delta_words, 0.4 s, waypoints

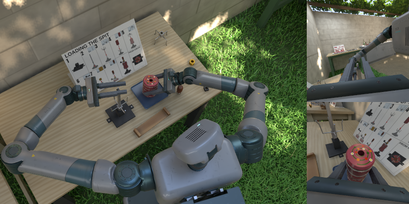R 61 1552 751, -82 57 1, 2 1 100, 73. L -52 1293 619, 99 -2 17, 17 0 -99, 30. Base. Camera 2338, 6 92 39, 100 -6 0

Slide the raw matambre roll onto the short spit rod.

R right 1 up 6 away 19 tipnear 16 close 2 L left 1 away 1 B500500500
